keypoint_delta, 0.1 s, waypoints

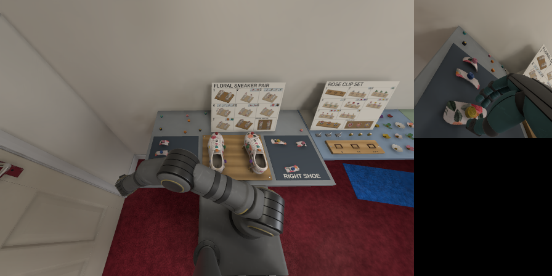R -265 698 283, 7 98 20, 35 -21 91, 28, tips 12 19 105, 20 59 106, 6 60 105. Base. Head 0 56. Camera 1536, 0 83 56, 100 0 0

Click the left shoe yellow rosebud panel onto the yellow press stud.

R502514506501497509495501493t500505500i500494500m500495500 B501500500 E497499
